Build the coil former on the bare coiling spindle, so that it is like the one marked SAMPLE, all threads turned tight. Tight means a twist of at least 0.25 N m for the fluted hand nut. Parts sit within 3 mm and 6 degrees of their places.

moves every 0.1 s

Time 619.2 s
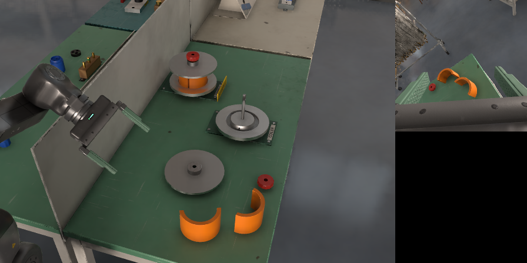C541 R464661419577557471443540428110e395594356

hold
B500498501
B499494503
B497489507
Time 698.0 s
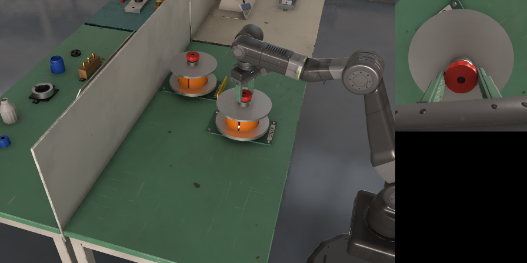C541 R542720552500600500421500439051e616658497

R501499500500556500500
R501499500500556500500
R501499500500556500500
R501499500500556500500
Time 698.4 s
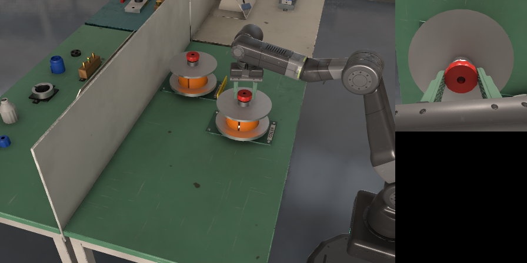C541 R542720552501600500401500516051e616658497

R501499500500556500500
R502499500500555500500
R502499500500549500500
R502499500500541500500
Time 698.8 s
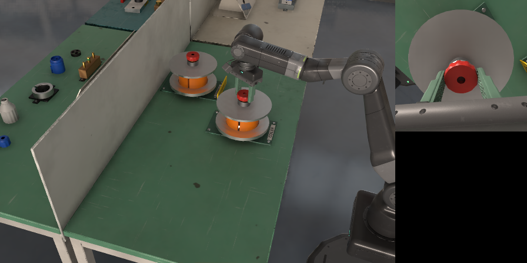C541 R541720552500600500435500576051e616658497

R502499500500533500500
R502499500500526500500
R502499500500521500500
R502499500500517500500
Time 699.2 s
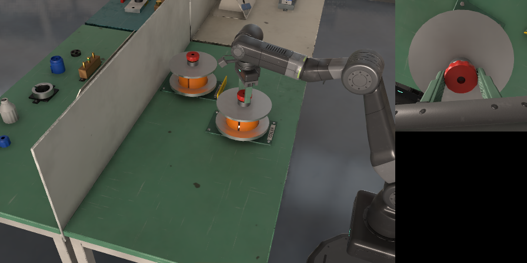C541 R541720552500600500477500597051e616658497

R502499500500511500500
hold
R502499500500504500500
hold
R502499500500504500529
hold
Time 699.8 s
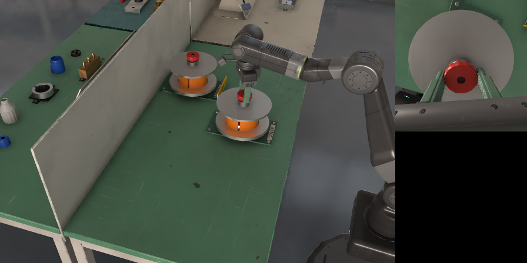C541 R541720552500600500485500599051e616658497

hold
hold
hold
hold
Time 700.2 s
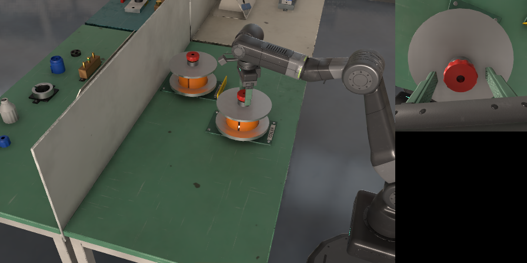C541 R542720552500600500487500599080e617658497

hold
hold
R502487498
R504474497
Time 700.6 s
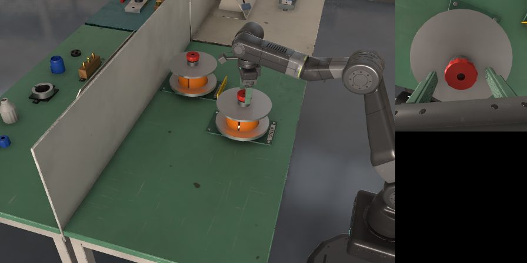C541 R542717552500600499488501599080e617658497

R510464493
R516462489
R524465484
R528474481
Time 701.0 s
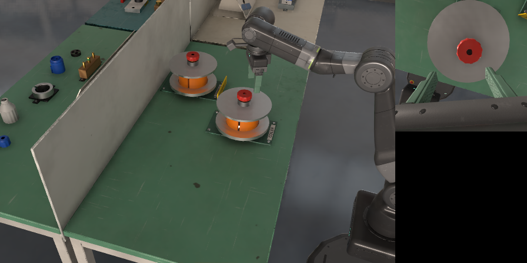C541 R548704548500600500488500599080e623654494

R526483483
R520490487
R511496493
hold
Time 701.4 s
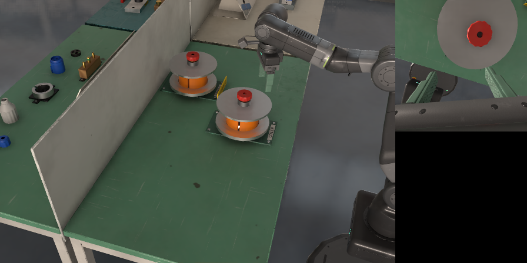C541 R557699542500600500488500599080e632650489

hold
hold
hold
hold
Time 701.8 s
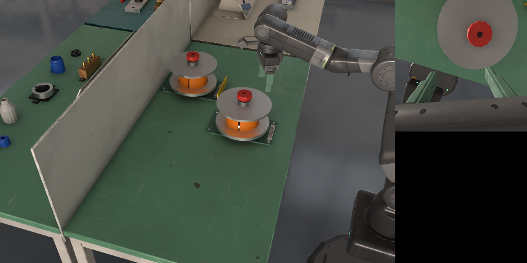C541 R556699543500600500488500599080e632650489

hold
hold
hold
hold
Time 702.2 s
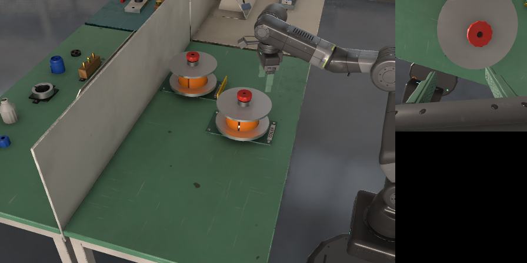C541 R556699543500600500488501599080e632650489

done
